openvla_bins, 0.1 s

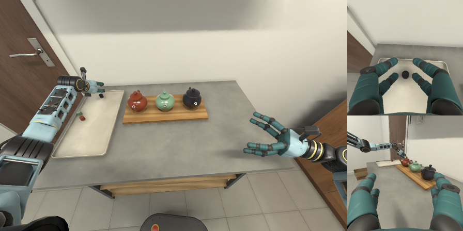R 267 56 440, -88 -30 37, 47 -71 53, 112, tips 19 -66 131, 19 66 131, -19 66 131, -19 -66 131. L -441 -156 754, -10 -12 99, 99 -9 9, 29, tips 19 23 131, 19 -22 131, -19 -22 131, -19 23 131. Base. Camera 530, 0 -67 -74

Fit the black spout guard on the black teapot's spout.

128 128 128 128 128 128 255 128 128 128 128 128 128 128 128 128 128 128 128 128 131 136 128 128 128 65 128 128 128 128 128 128 128 128 128 128 128 128 128 128 128
